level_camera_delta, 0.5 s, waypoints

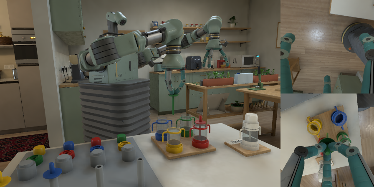R 132 125 764, -1 100 0, 55 0 83, 6, tips 0 -11 146, 10 6 146, -10 5 146. L 444 37 1144, 0 100 0, -60 0 -80, 142, tips 0 82 147, 71 -41 147, -71 -41 147. Base. Camera 373, -1 17 99, 100 4 0

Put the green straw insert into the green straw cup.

R575516588500478500494t500512493i484491489m516492489 L500500500500500500500 B500500500
